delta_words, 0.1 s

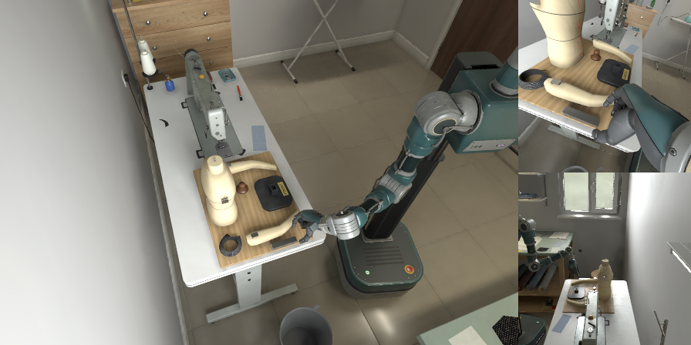R 147 1032 561, -38 91 -14, -33 0 94, 33, tips 15 13 125, 15 79 125, 6 44 74, -10 40 66, -21 39 60. Base. Camera 1102, 1 78 63, 100 -1 0

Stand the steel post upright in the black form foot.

R left 1 down 3 near 1 close 13t500509500i500492500m500500500r500500500l500500501 B500500500
